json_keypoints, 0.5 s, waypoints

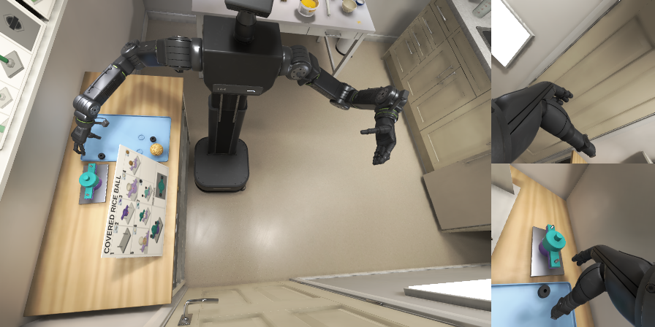R 239 -628 140, 0 0 -100, 81 -58 0, 81, tips 13 -9 104, 20 87 105, 5 87 105, -8 34 55, -18 33 50. L 448 368 603, 48 -88 -2, -86 -47 19, 81, tips 13 10 103, 18 -89 104, 3 -89 105, -11 -90 102, -24 -88 86. Base. Camera 730 -113 1161, -37 16 -92, 5 99 15
{"right": {"points": [238.7, -628.5, 259.7, 198.3, -598.8, 139.7, 280.0, -657.4, 139.8], "thumb": [12.8, -9.1, 103.7], "index": [20.4, 87.0, 105.1], "middle": [5.4, 87.4, 105.3], "ring": [-8.4, 34.0, 55.2], "little": [-18.0, 32.8, 50.2]}, "left": {"points": [390.8, 473.5, 606.1, 404.5, 344.3, 613.2, 491.1, 391.7, 593.6], "thumb": [12.6, 10.3, 103.3], "index": [17.8, -89.0, 104.3], "middle": [3.3, -89.5, 105.3], "ring": [-10.6, -90.1, 102.1], "little": [-23.7, -87.9, 85.8]}, "base": [0.0, 0.0, 0.000]}

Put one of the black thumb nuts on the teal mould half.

{"right": {"points": [238.6, -628.8, 229.8, 197.8, -598.9, 110.0, 279.6, -657.5, 109.7], "thumb": [12.9, -9.5, 103.5], "middle": [5.4, 87.9, 105.3], "little": [-17.7, 32.9, 50.3]}, "left": {"points": [390.7, 473.4, 576.8, 404.5, 344.2, 583.8, 491.1, 391.6, 564.2]}, "base": [-0.1, 0.0, 0.000]}
